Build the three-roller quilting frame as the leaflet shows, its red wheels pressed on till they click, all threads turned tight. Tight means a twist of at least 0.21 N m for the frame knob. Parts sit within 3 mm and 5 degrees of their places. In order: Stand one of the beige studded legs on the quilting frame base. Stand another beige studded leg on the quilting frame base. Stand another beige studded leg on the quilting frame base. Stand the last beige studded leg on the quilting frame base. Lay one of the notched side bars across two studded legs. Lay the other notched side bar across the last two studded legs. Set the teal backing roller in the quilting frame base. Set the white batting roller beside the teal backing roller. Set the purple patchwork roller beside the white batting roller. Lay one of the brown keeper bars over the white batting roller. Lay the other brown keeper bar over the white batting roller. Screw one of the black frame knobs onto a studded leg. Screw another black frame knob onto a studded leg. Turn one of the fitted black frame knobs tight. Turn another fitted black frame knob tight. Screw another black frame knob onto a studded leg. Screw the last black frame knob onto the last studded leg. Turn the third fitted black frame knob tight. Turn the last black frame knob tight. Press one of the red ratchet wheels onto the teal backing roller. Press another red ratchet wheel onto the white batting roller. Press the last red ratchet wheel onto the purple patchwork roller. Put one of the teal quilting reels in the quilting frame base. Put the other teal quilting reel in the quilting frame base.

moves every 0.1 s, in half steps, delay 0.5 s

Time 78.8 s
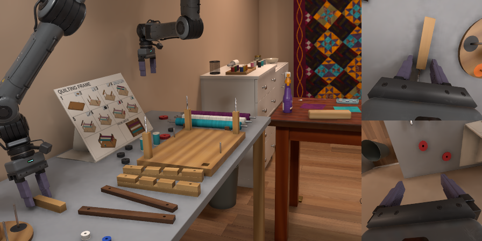C515 R455561705500600500457500410094e509505632 L393615473523596486449499414046e425490481

hold
hold
hold
hold
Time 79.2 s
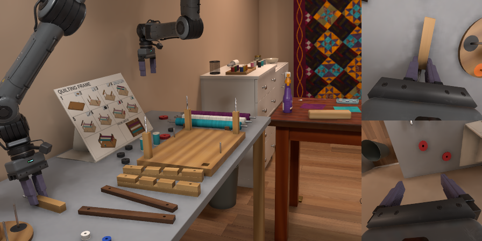C515 R455561705500600500457500410094e508505632 L393615473523596485448499415021e425490481

L507480504502500501500
L517458506505502503500
L536454509515510505500
L553456520525518508500
L563458527530520508500
L567460527531520509500
L566462528531520509500
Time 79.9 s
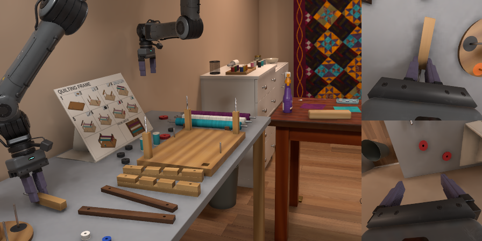C515 R455561705500600500457500410094e508505632 L394612474522597486448500415021e427489478

L567462527530520508500
L566460528530522511500
L566460528530522511500
L567462527530520508500e545454469
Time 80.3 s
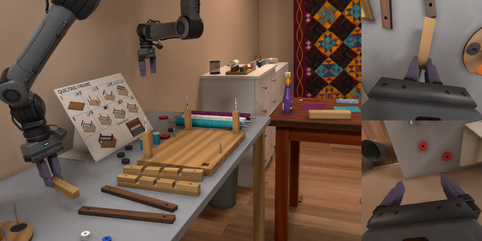C515 R455561705500600500457500410094e508505632 L406603478516599501437511423021e441481459

L567464527530520508500e539458475
L569468528530520511500
L570470526530520511500
L572472527529520510500
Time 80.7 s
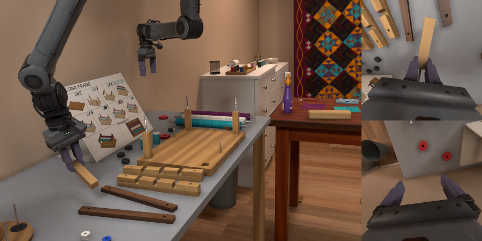C515 R455561705500600500457500410094e508505632 L421594483511597522424522438021e453469447

L572474527529520510500
L575478528530520508500
L576480527530520508500
L574484526529520510500
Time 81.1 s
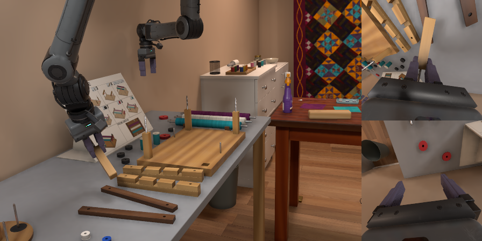C515 R455561705500600500457500410094e508505632 L436586489510590542414529457021e461459440

L576486527529520510500
L578490528527520509500
L581492527527520509500
L584494528528518507500
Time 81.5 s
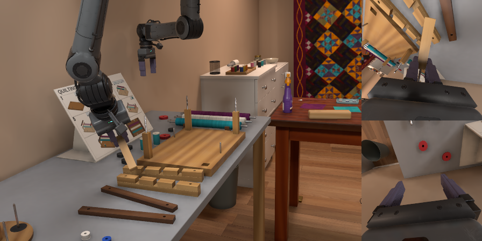C515 R455561705500600500457500410094e508505632 L453581495512580559407530478021e466454438

L589494528528518507500
L595496529527520509500
L597498530527520509500
L589500527527520509500
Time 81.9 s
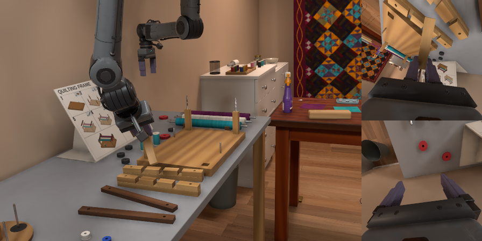C515 R455561705500600500457500410094e508505632 L470578500517566573403526499021e469455439

L580500524527520509500
L566502520529520510500
L555506516527520509500
L539516511521518506500
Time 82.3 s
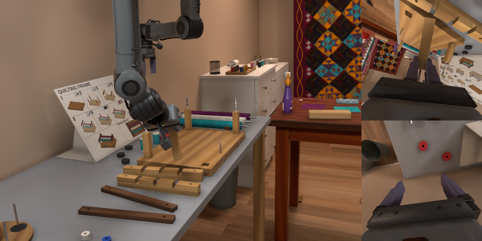C515 R455561705500600500457500410094e509505632 L491577506525551582403518518021e471461442

L526526506515514505500
L513530504508508502500
L504526502
L500516500500500500500
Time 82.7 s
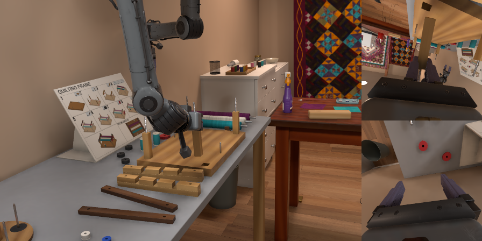C515 R455561705500600500457500410094e509505632 L508577511535534588406505535021e470472449

L500508500
hold
L500502500
hold
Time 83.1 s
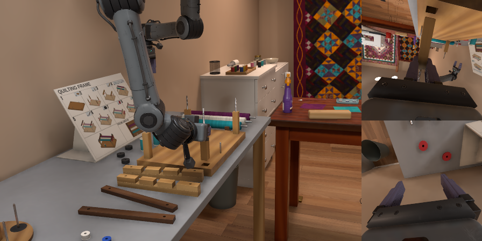C515 R455561705500600500457500410094e509505632 L513583512541526587410499543021e466483459

hold
hold
hold
L500502500
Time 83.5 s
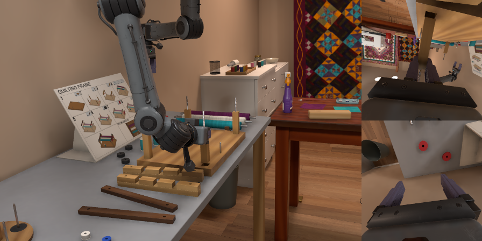C515 R455561705500600500457500410094e509505632 L513585512541526587410499543021e466486462

L500506500
L499510502
L499512502
L499510502
L501510498
L500512500
L499512502
L500512500
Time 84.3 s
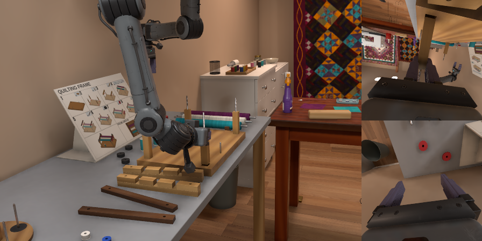C515 R455561705500600500457500410094e508505632 L513586512541526587410499543021e466487464

L500512500
L502510501
L500510500
hold
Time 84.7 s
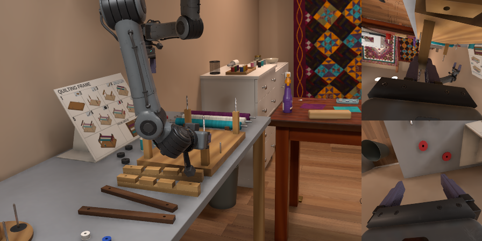C515 R455561705500600500457500410094e509505632 L513588512541526587410499543021e466490467

hold
L500502500500500500525
hold
hold
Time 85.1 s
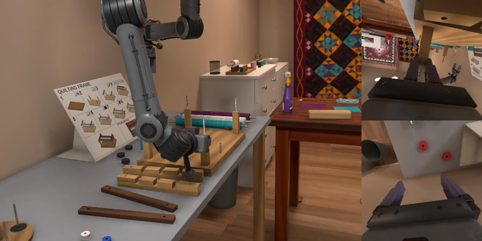C515 R455561705500600500457500410094e509505632 L513591512541526587410499543021e466492471

hold
hold
hold
hold
hold
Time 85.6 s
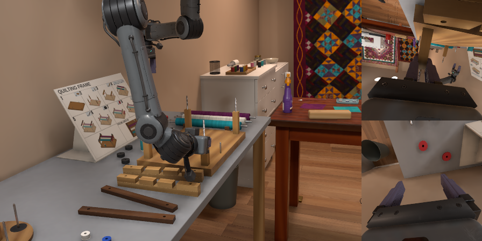C515 R455561705500600500457500410094e509505632 L513591512541526587409499543021e466493473

L490492479
L481486457499502502500
L474490449496506507500
L471496459495512511503
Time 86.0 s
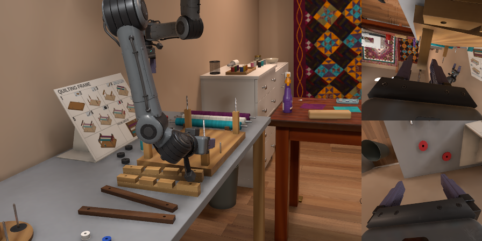C515 R455561705500600500457500410094e508505632 L513592512541526587410499543046e466493473

L478502471494518517500
L483508480490522524500
L487510487489524526500
L482510487490526524500
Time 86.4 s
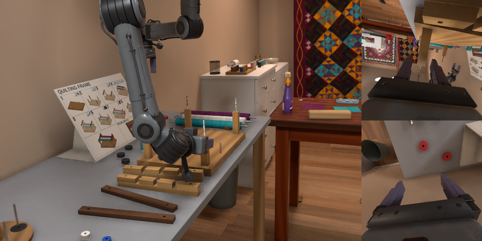C515 R455561705500600500457500410094e508505632 L510590508541527587410499543046e464491470

L481512488490524524500
L481514488489524526500
L484512488489524526500
L481512488490524524500
